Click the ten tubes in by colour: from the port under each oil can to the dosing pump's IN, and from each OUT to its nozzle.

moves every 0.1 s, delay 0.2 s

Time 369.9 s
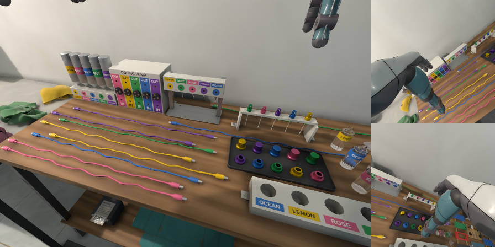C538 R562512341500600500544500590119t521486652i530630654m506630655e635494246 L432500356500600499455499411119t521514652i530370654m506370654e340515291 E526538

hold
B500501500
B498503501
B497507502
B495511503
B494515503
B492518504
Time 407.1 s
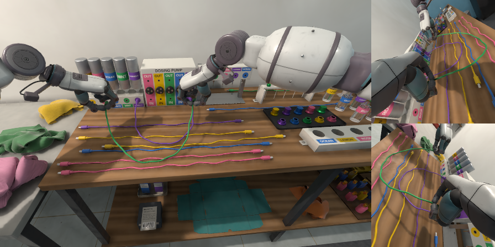C538 R503587395504597522402499520000t524548634i527567636m509554589e617538316 L428588387511596527407519470000t524452634i527433636m509445589e348548270 E495538

R474514523503490510500 L505514526502509499500
R486516520502493512500 L503515523501505499500
R496513516502495512500 L501512517e512505514
R499509510501497509500 L500509510
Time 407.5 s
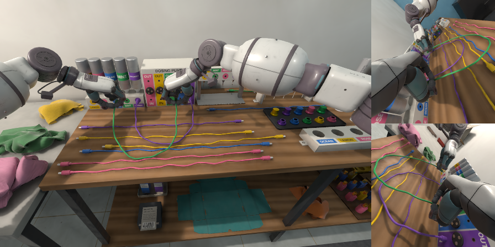C538 R489593405488596524401487502000t524548634i527567636m509554589e606550321 L431594399518594527404523485000t524452634i527433636m509445589e358554281 E495538

R500504505501499505500 L499504504
R500501501
hold
Rm500500499 Lm500500499
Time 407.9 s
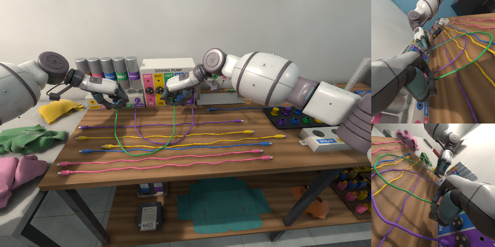C538 R488596409477594525403477498000t524548634i527567636m509554589e605556321 L431597403519594527404523486000t524452634i527433636m509445589e359555283 E495538

hold
hold
hold
R495503503498501498500 L503503504499499503500
R492506506497502495500 L507505508497498506500
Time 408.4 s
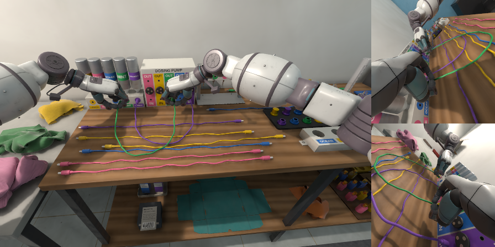C538 R488596409477594525403477498000t524548634i527567636m509554588e606556320 L431597403519594528404523485000t524452634i527433636m509445588e359555283 E495538

R490507507496502493500 L508507510496498507500
R491507508496503492500e480486510 L507507510496497506500
R493508509497503493500e481488509 L504508510497497506500
R496508510497502494500e482492507 L502507510497498506500
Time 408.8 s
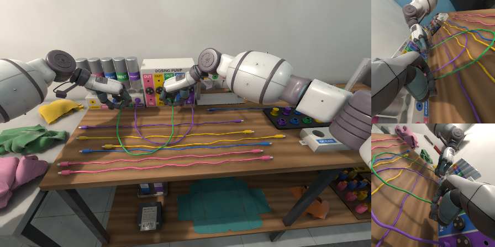C538 R485598411485597521401484502000t524548634i527567636m509554588e598552324 L433599406511597524403515482000t524452634i527433636m509445588e364552288 E495538

R499506509 L500506509
R499502508 L500504508
R499501506 L499501507
R499500505 L500499505
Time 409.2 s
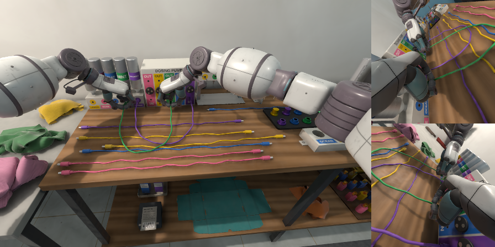C538 R484601415492598518401491505000t524548634i527567636m509554588e593550327 L434602410504598520403509479000t524452634i527433636m509445588e367551292 E495538

R500499505 L499499504
R500500504 L500500504
R500500504 L500500504
R500500503 L500500503
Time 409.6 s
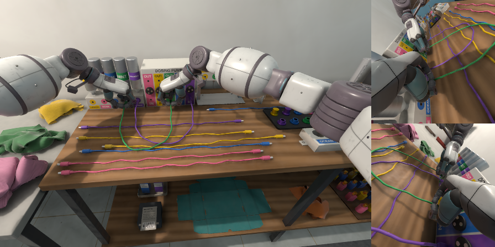C538 R484601417492598518401491505000t524548634i527567636m509554588e590551327 L434602412504598521403509479000t524452634i527433636m509445588e369551294 E495538

hold
hold
hold
R500501503 L500501503
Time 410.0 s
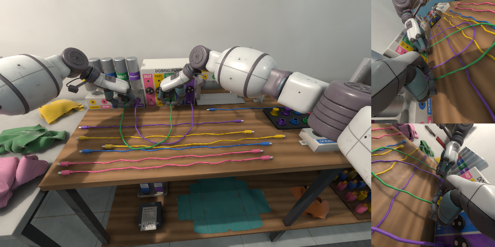C538 R484601418492598518401491505000t525547634i527567635m509554588e589551328 L434602413504598521403509479000t524452634i527433636m509445588e370551295 E495538

R500501504 L499501504m500500501
R500501504m500500501 L499501504
R500501505 L499501504
hold
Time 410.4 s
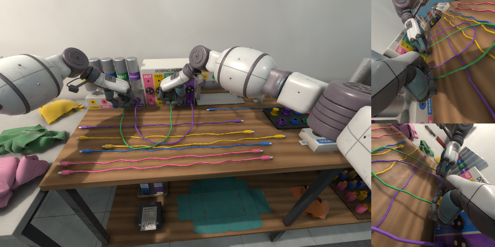C538 R484601419492598518401491505000t525547634i527567635m509554588e589551328 L434602414504598521403509479000t524452634i528433636m509445588e371552296 E495538

L499502503
hold
hold
R500501504502500497500 L500500504500501501500
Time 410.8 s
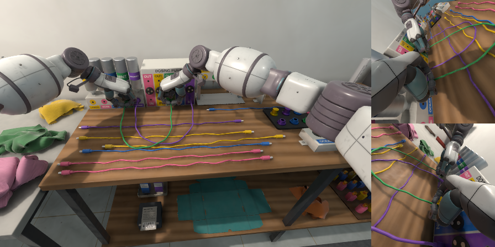C538 R483601419492598518401491505000t525547634i527567635m509554589e588551328 L434602414504598521402509480000t524452634i528433636m509445589e371552296 E495538

R500501505503499494500 L500500506500502502500
R500499507503498493500 L500500508499503502500
R500500509503498494500 L499501509499503501500
R501502510503498496500 L499501510500503501500
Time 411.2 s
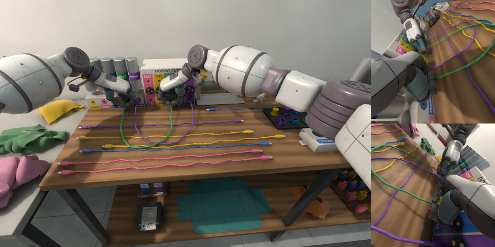C538 R484601420497598521400496503000t525547634i528567635m509554589e587549329 L434602415503598521402507482000t525452634i528433635m509445589e373551298 E495538

R501503511503498498500 L498502512500502501500
R501502512503498499500 L498503513499502501500e512495510
R500503512503498499500 L499503512499502501500
Rt498506498m500500499
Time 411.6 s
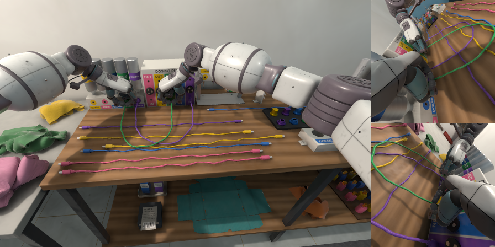C538 R484601422501597525400501500000t527547633i527568636m509554589e585548330 L434602417503598520401506486000t525452634i528433635m509445589e376551301 E495538

R501502509i501495497 L498502509
Rt498507498i501494497m500500499
Rt498507497m500500499 Lm500500499
Ri501493496m500500498 Lt498493497i501507497
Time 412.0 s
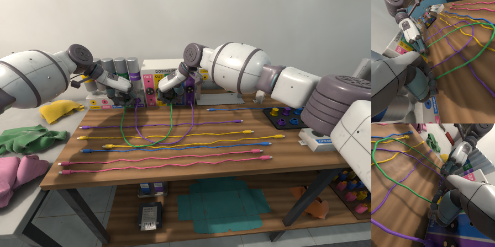C538 R484601423501596528400502497000t527547633i527568636m508554588e585548330 L433602418502598520401505487000t527453634i527432637m509445589e377550302 E495538

R502501509 L499502507
R502501510t499508496i502492495 L498502508t498492496i501508496m500500499
L499502509
R501500510t499509496i502491495m501500499 Lt498491496i502509495m500500498
R501501509
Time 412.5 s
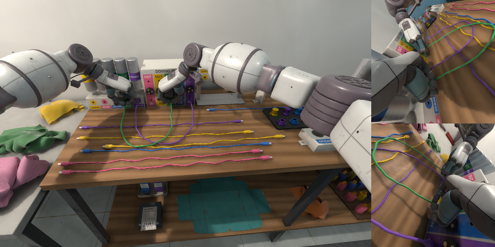C538 R484601423501596528400502497000t527548633i528569636m508554586e584548330 L433602418502598520401505488000t527453634i527432637m509445587e377550302 E495538

R501502508t498510496i501490495m501501498 L499503508t499490495i502509495
R500501504t498506497i501494496m500500501e500495501 L500502504t498493496i501506496m500500501
R500500500t498499499i500501498m500499504 L500501500t497500498i499498498m500500505
R500500499t497494500i499506499m500500507 L500501499t497505499i499494499m499500507
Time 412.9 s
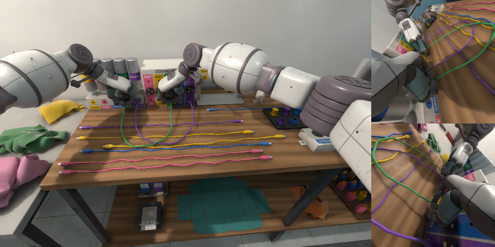C538 R483601423501596528400502497000t527548633i527569636m509555585e585547330 L433602418502598520401505487000t527453634i528432636m509445586e377550302 E495538

R500500498t497493501m500501507 L501500498t497506500i499493500
R500499496t498494501i499505500m500501504 L501500496i499494500
R500499494t500498500i500502500m500501504 L500500493t498503500i499498500m500500501
R500498492m500500502 L500499490t500501500
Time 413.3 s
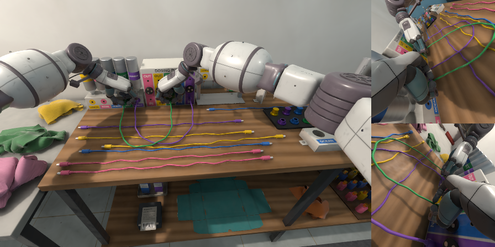C538 R483600421501596528400502498002t524542633i527575635m508554592e586546329 L434601416502598520401505487002t524458633i527425635m508445593e375550299 E495538

R501496491m500500501 L501495489
R501490489m500500499 L501489488t500499500e490493493
R501483487t500499500i500501500 L501482487t500501500i500499500e489489492
R502475483 L501475483t500501500e487489490
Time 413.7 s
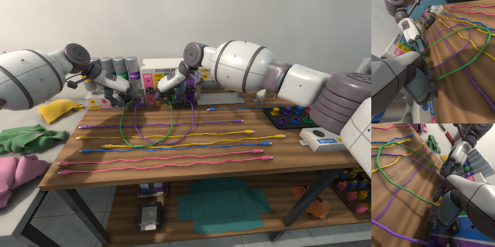C538 R484598417501596527400502498003t524541633i527575635m508554594e590545328 L434600412502598520401505487003t524459633i527425635m508446593e371549296 E495538

R503472481499501500500 L501472481e485487487
R508480485499503500500 L501480485500498499500e487489489
R516491491498505501500 L499491490499495499500e490496491
R527497493498509502500 L498497490498491499500e487497487
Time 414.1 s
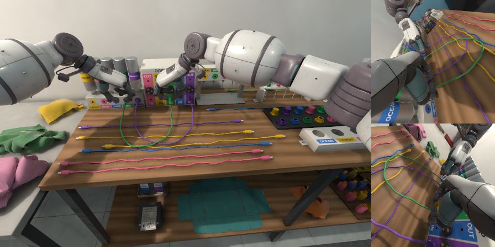C538 R485588410502596527400502500004t524541633i527576635m508554593e596540326 L434589405502598520401505486004t524460633i527424635m508446593e365544292 E495538

R537497491498514502500 L498496486498487499500
R544494486497516502500e543491479 L497493482498485498500
R546492484497517503500e544490476 L496491480498484498500
R546492485498517503500e542491475 L496492481498484498500
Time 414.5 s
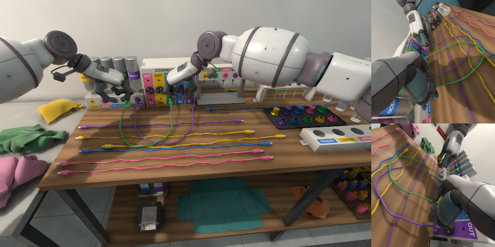C538 R500587405504597524402499518004t524541633i527576635m508554593e611537319 L433588399500598518405506469004t524460633i527424635m508446593e359542284 E495538

R546495486497517503500e541494473 L497494482498484498500
R547495487497517503500e537494473 L496495482497484498500
R547495487497517502500e535495472 L496494481497484499500
R547494485497517502500e533495471 L496493481498484499500
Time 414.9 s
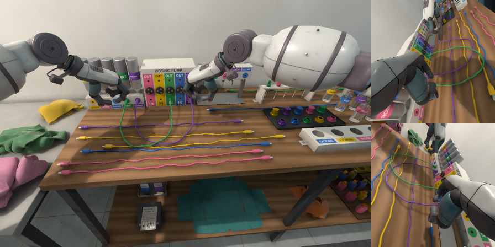C538 R517584400504598520408496540004t524541633i527576635m508554593e625535311 L432585392499599515414507449004t524460633i527424635m508446593e353539278 E495538

R547496484497517502500e533497469 L496496481498484498500
R547499485497517502500e532499468 L496498481498484498500
R548503485497517502500e530500467 L497503481498484499500
R548503485497517502500e528501466 L496503482498484499500
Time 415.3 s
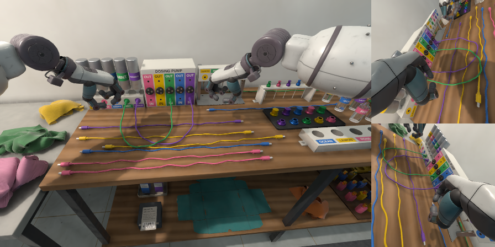C538 R540582393505599514424495564004t524541633i527576635m508554593e643533294 L430583383498599511431506428004t524460633i527424635m508446593e346535268 E495538

R548502484497517502500e526500466 L497502481498484498500
R549505484497517502500e524502466 L496505479497484498500
R548504485497517502500e523504465 L496505480497485499500
R548504485497517502500e521503465 L496503482498484499500
